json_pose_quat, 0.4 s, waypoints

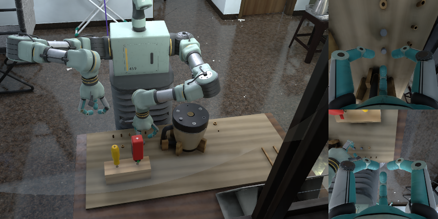R 404 -217 276, 0 0 -100, -49 -87 0, 21, tips 0 -19 132, 16 9 132, -16 9 132. L 365 -26 56, 0 0 -100, -86 -52 0, 42, tips 0 29 133, 25 -14 132, -25 -15 132. Base. Camera 1312 -103 1046, -75 14 -65, 16 99 3
{"right": {"position": [0.404, -0.217, 0.276], "rotation": [0.001, -0.967, 0.255, -0.001], "gripper": 0.021, "thumb": [0.000, -0.019, 0.132], "index": [0.016, 0.009, 0.132], "middle": [-0.016, 0.009, 0.132]}, "left": {"position": [0.365, -0.026, 0.056], "rotation": [0.001, 0.871, -0.492, 0.001], "gripper": 0.042, "thumb": [0.000, 0.029, 0.133], "index": [0.025, -0.014, 0.132], "middle": [-0.025, -0.015, 0.132]}, "base": [0.000, 0.000, 0.000]}

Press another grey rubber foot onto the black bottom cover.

{"left": {"position": [0.364, -0.025, 0.029], "rotation": [0.002, 0.871, -0.492, 0.001], "gripper": 0.032, "thumb": [0.000, 0.024, 0.133], "index": [0.021, -0.012, 0.132], "middle": [-0.021, -0.013, 0.132]}}
